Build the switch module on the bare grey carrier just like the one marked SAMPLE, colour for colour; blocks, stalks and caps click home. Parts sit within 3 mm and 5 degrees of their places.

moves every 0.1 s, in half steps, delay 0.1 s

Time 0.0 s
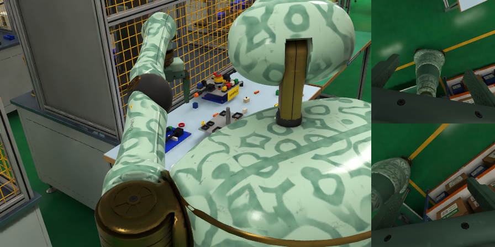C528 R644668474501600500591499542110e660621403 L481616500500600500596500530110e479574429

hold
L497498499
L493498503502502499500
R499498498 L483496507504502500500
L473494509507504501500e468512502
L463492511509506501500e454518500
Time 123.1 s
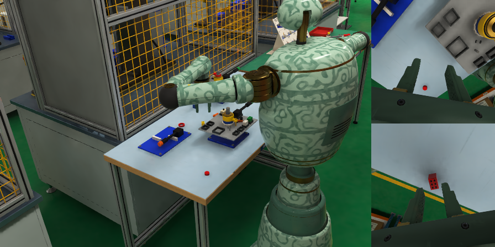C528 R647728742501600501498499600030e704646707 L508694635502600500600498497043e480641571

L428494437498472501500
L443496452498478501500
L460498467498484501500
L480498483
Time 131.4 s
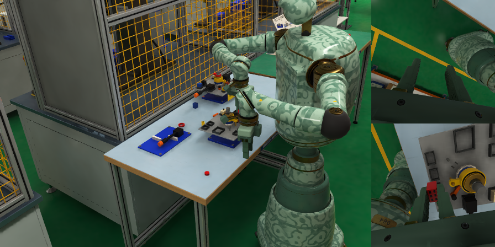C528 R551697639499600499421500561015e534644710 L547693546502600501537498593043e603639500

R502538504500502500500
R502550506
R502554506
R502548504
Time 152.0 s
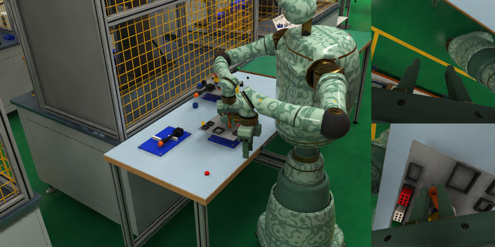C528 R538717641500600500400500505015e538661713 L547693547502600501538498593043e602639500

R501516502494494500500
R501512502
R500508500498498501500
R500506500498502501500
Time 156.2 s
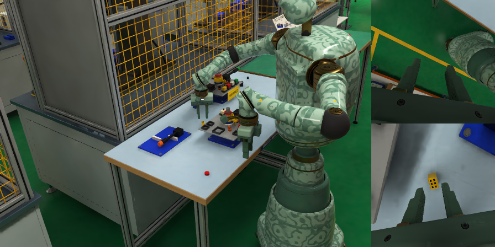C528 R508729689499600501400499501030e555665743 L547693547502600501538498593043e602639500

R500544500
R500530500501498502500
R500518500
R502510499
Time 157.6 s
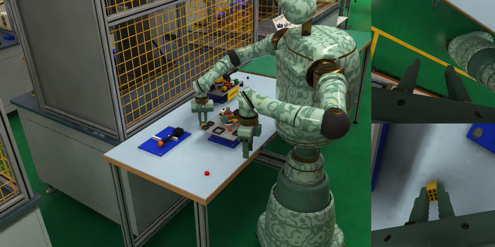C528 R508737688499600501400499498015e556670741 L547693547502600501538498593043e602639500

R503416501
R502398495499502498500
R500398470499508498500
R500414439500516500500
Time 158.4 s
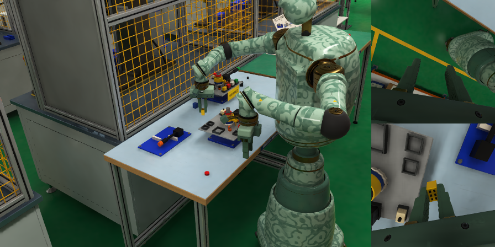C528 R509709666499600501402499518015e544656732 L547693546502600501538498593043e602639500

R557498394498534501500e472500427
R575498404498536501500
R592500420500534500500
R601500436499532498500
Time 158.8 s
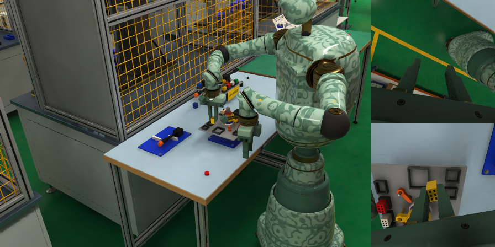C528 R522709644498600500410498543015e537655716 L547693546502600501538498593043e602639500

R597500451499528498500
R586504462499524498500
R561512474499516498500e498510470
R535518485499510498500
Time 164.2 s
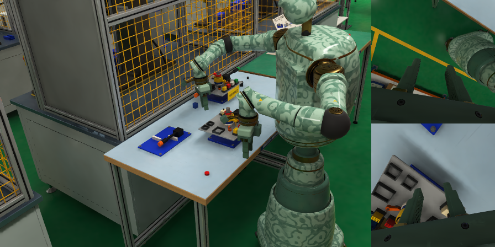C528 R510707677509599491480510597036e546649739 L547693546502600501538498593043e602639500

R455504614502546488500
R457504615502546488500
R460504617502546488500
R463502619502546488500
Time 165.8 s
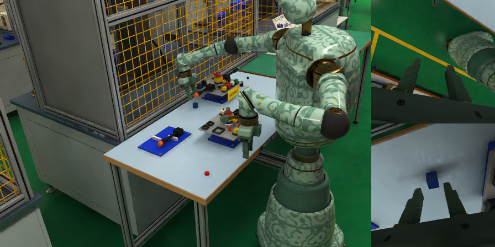C528 R498727748522596481566500575036e555655748 L547693547502600501538498593043e602639500

hold
hold
R508520492
R512542488498502501500
R512544488
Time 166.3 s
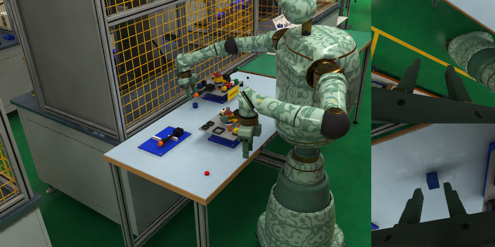C528 R499729747522596481566500575036e556656748 L547693547502600501538498593043e602639500

R508532492
R504520494500500500500
R503510497
R502502499
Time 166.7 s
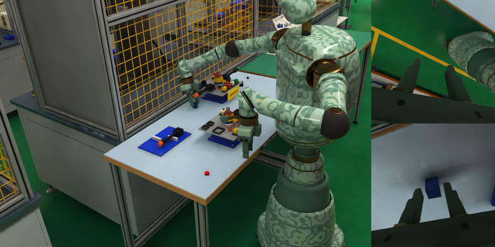C528 R501737745522596480566500575036e556659747 L547693547502600501538498593043e602639500

hold
hold
R500500500500500500464
hold
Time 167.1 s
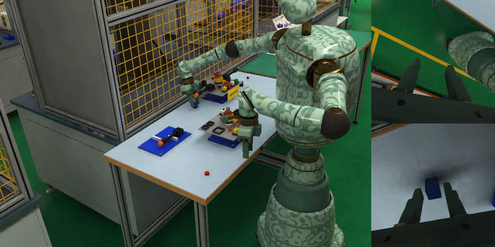C528 R501737745522596480566500575036e556659747 L547693547502600501538498593043e602639500

hold
hold
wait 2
R499472503
R497440503
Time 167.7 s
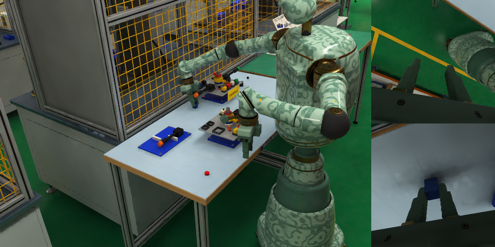C528 R501737745522596480566500575021e556659747 L547693547502600501538498593043e602639500

R497406503
R501384502
R503372497e513438527
R503374486
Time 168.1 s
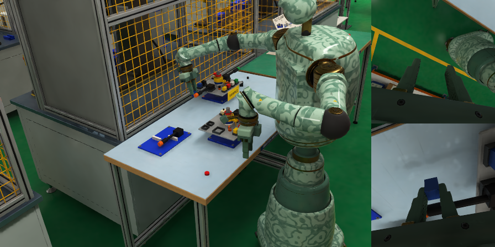C528 R500715745521596481566501575021e559651753 L547693547502600501538498593043e602639500

R507396454
R511426417499498498500
R513468391
R515502376499498498500
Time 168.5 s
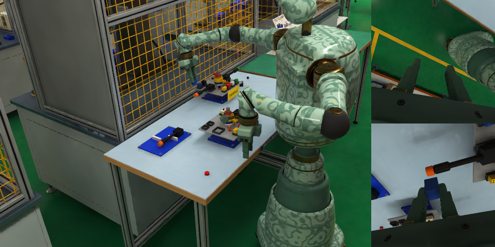C528 R501696733521596481566501575021e561641756 L547693547502600501538498593043e602639500

R517518369
R516520368497496499500
R516520368
R516520368
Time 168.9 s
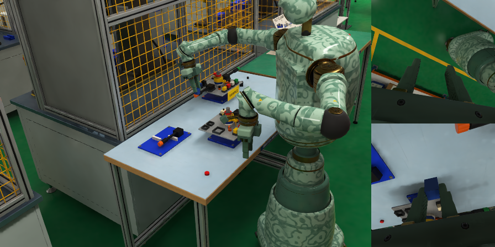C528 R504700705522596481564500577021e556642752 L547693547502600501538498593043e602639500

R516520368500498500500
R517520369500496500500
R515520370
R516520372498498501500
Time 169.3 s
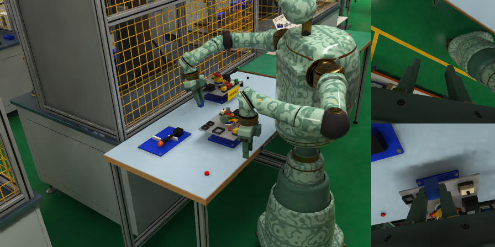C528 R508704677523596482563500578021e547645740 L547693547502600501538498593043e602639500

R515520381
R513520397498498501500
R508522427
R504524457
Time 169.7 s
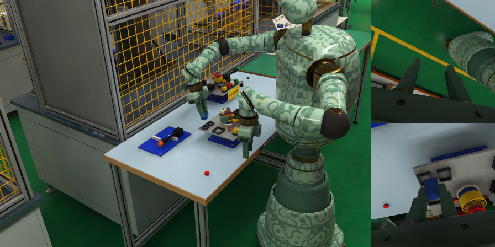C528 R511709653523596482561500579021e539648724 L547693546502600501538498593043e602639500

R503516481
hold
hold
hold
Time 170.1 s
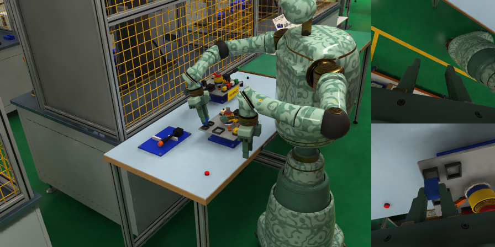C528 R511711650523596482562500579021e538650720 L547693547502600501538498593043e602639500

R500508500499500509500
R501516502499498518500
R501518502499498513500
R501516502
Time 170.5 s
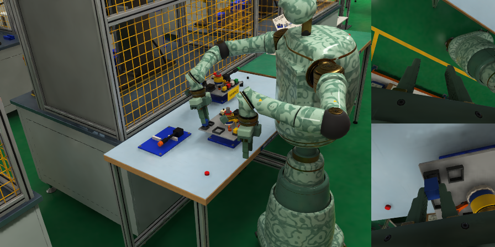C528 R511714650515597482561505579021e538651722 L547693546502600501538498593043e602639500

R502512499
R503506501501500497500
R500508500501500493500
R498510501501500487500
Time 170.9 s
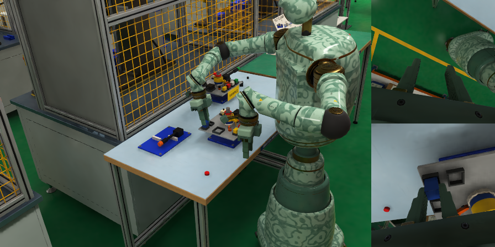C528 R511716650516597482561505579021e539652722 L547693546502600501538498593043e602639500

R498508501
R500506500501500497500
hold
hold
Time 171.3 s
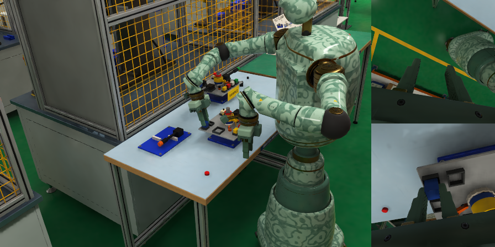C528 R511716650522596482561501579021e538653720 L547693546502600501538498593043e602639500

R500516500
R502526499
R502524499
hold
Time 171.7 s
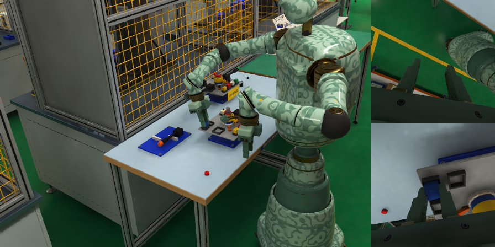C528 R511718650521596482561501579021e538653719 L547693547502600501538498593043e602639500

hold
R500506500
R500498500
R500496500
hold
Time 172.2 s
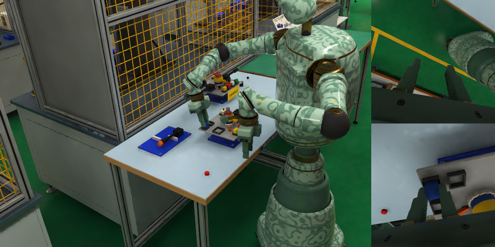C528 R511718650522596483561500579021e538653719 L547693546502600501538498593043e602639500

hold
R500496500500500500515
hold
hold
hold
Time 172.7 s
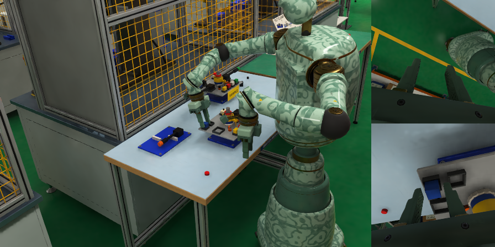C528 R511717650522596483561500579036e538653719 L547693546502600501538498593043e602639500

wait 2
R492482506499490503500
R480468510497476508500
R465480519495456515500
R453502526495440519514
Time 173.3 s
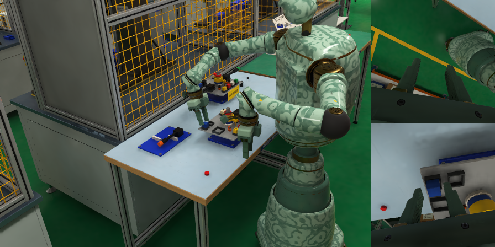C528 R509714651521596483554503584036e538651719 L547693546502600501538498593043e602639500

R447512529497432519500
R447514529497430519500
R446516527500430520500
R446516527501428519500
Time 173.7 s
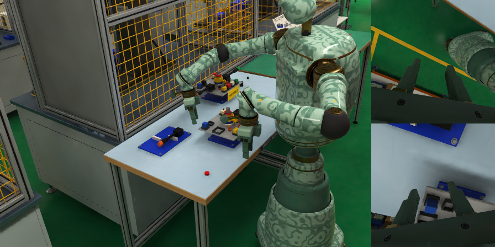C528 R498715657515598488508510599050e537654717 L547693546502600501538498593043e602639500

R444514528501428517500
R445516530502430516500
R445516530504430516500
R448516526506432515500
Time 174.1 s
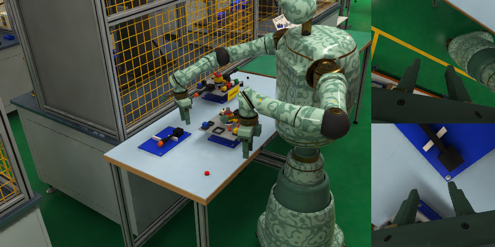C528 R486719663507600495455508589050e537657712 L547693546502600501538498593043e602639500

R459524521505444511500
R471528514503462507500
R485518506502480506500
R495506504
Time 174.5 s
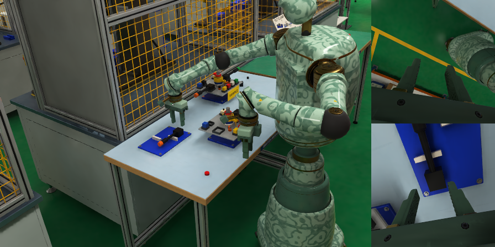C528 R477724668502600499423502564050e537660707 L547693546502600501538498593043e602639500

hold
hold
R498522496
R498544494501502502500
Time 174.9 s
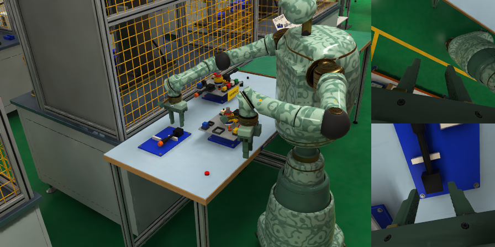C528 R476725668500600500421500562050e537660707 L547693547502600501538498593043e602639500

R500550496
R500542500
R500526500
R500512500500500500500
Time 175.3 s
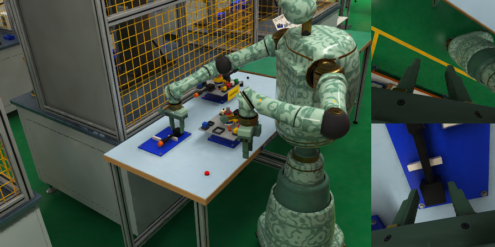C528 R476734668500600501422499562050e538664702 L547693546502600501538498593043e602639500

hold
hold
hold
R501498502500500500460
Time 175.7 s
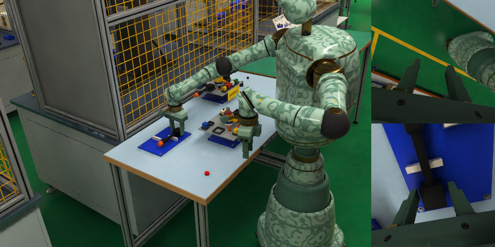C528 R476736668500600500422500562050e538665701 L547693546502600501538498593043e602639500

R502500499500500500460
R502500499500500500465
hold
hold
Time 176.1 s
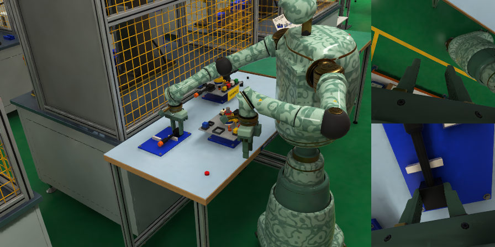C528 R476736668500600500422500562035e538665701 L547693546502600501538498593043e602639500

hold
R501474502
R501448502
R502416499
R510400494e489452535
R538406477
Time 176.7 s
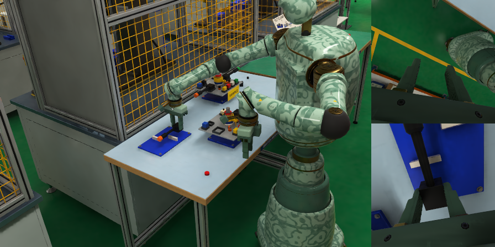C528 R476729668500600501422499562035e537661706 L547693546502600501538498593043e602639500

R571428462
R594450450
R604466443
R605472441
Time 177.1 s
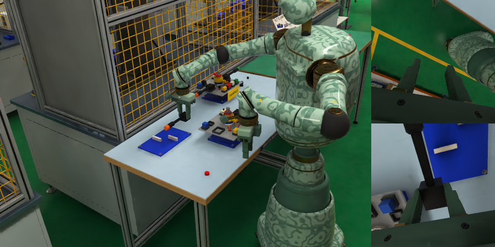C528 R489710660498600501422498562035e537654715 L547693547502600501538498593043e602639500

R605474441
R605474441
R602480444
R585502454
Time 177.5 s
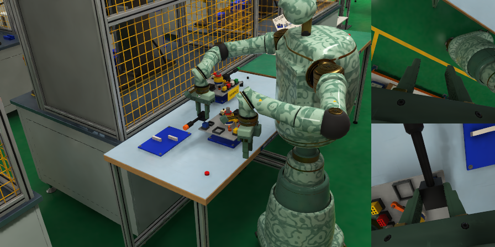C528 R511705647498600501422498562035e536650715 L547693546502600501538498593043e602639500

R560526466
R532538482
R511538495
R502524499
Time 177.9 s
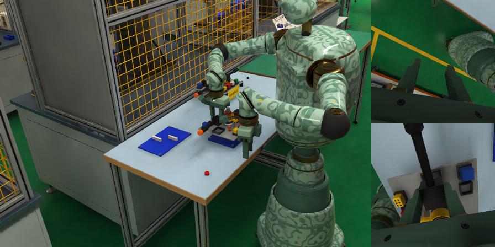C528 R524709640499600501422499562035e535651711 L547693546502600501538498593043e602639500

hold
hold
hold
R503506501498500496500
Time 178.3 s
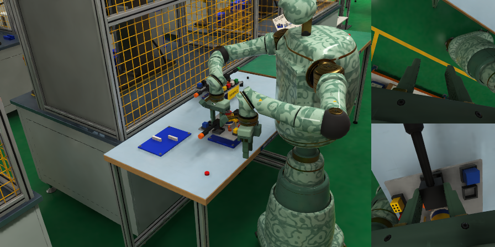C528 R524712640499600500422499562035e536654711 L547693546502600501538498593043e602639500

R503514501499498492500
R503518501
R502516499499500498500
R500510500
